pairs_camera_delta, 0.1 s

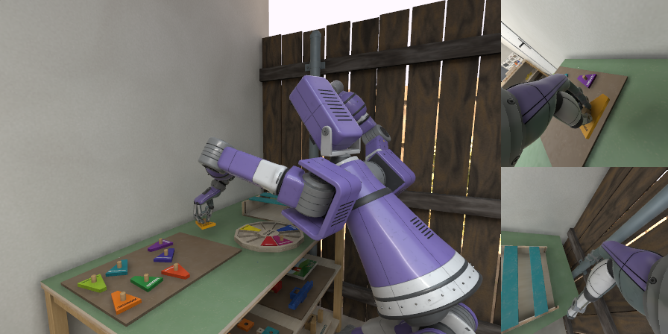R 351 -176 1405, 2 99 14, -21 -14 97, 96, tips 15 -12 123, 21 106 124, 4 106 125, -13 107 122. L -189 215 1141, 3 99 12, 91 -8 40, 7, tips 15 -35 124, 24 -58 125, 6 -56 126, -10 -40 63. Base. Camera 469, -2 -99 -14

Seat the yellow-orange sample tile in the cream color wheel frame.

R: position x=+0 y=+0 z=+0 thumb thumb_x=+0 thumb_y=+0 thumb_z=+0 index index_x=+0 index_y=+0 index_z=+0 middle middle_x=+0 middle_y=+0 middle_z=+0 ring ring_x=+0 ring_y=+0 ring_z=+0 | L: position x=+20 y=-4 z=+5 rotation rx=-0.1 ry=+15.9 rz=+1.9 grip=-7 thumb thumb_x=-1 thumb_y=-3 thumb_z=+0 index index_x=-1 index_y=+2 index_z=+0 middle middle_x=+0 middle_y=+3 middle_z=-1 ring ring_x=+0 ring_y=+0 ring_z=+1 | base forward=+0 left=+0 turn_left=+0.0
